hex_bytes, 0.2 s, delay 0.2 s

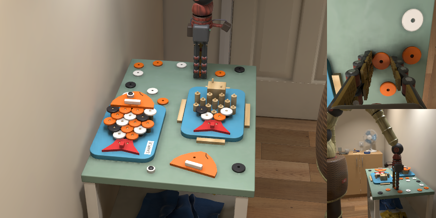R 114 867 1575, 0 100 0, 15 0 99, 34. Base. Camera 1669, -1 55 84, 100 2 0

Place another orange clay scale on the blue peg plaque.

8027FA7A0800800800C7B800800800
